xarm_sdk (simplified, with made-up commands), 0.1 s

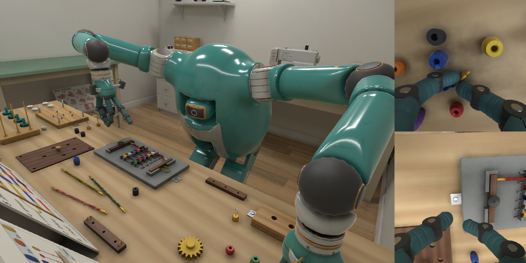R 393 -201 94, 1 10 -99, 0 99 10, 57, tips 0 -17 145, 12 103 128, -12 10 147. L 548 519 16, 2 7 -100, -29 -95 -7, 43, tips 0 4 140, 12 -9 146, -12 -103 128. Base. Camera 851 517 434, -73 -54 -42, -60 80 4
right.set_servo_cartesian([393.5, -201.4, 94.0, 174.2, 0.3, 179.8])
right.set_gripper_position(383)
right.move_thumb(0.0, -17.3, 145.2)
right.move_index(11.5, 103.4, 128.5)
right.move_middle(-11.5, 10.0, 146.7)
left.set_servo_cartesian([548.0, 518.8, 15.6, -175.8, -0.1, -17.0])
left.set_gripper_position(289)
left.move_thumb(0.0, 3.9, 140.5)
left.move_index(11.5, -9.0, 146.3)
left.move_middle(-11.5, -103.4, 128.0)
base.move(0.0, 0.0, 0.0)

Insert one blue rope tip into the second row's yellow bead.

right.set_servo_cartesian([393.7, -201.1, 94.0, 174.3, 0.3, 179.8])
right.move_index(11.5, 102.4, 129.1)
right.move_middle(-11.5, 9.9, 146.7)
left.set_servo_cartesian([547.2, 519.9, 13.3, -175.8, 0.1, -17.0])
left.set_gripper_position(291)
left.move_thumb(0.0, 2.3, 140.9)
left.move_index(11.5, -12.0, 148.3)
left.move_middle(-11.5, -103.5, 127.9)
base.move(0.1, 0.0, 0.0)
